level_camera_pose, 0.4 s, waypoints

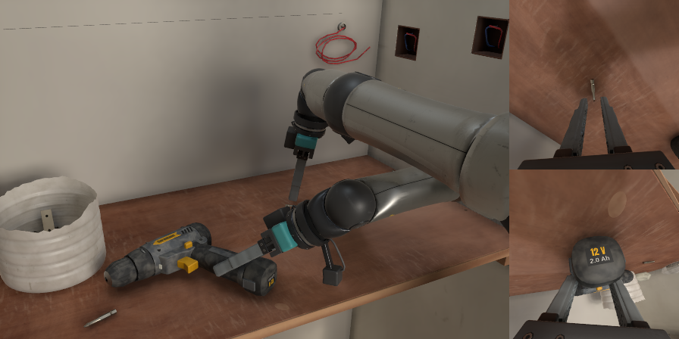R -36 453 675, -75 61 26, -50 -27 -82, 45. L 84 442 929, -16 98 7, -18 4 -98, 22. Camera 1251, 0 39 92, 100 0 0
R491613419425561526450473418045 L521610482484598507482504402022

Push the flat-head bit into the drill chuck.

R491613419425561525450472418036 L520617483484598507481504402016
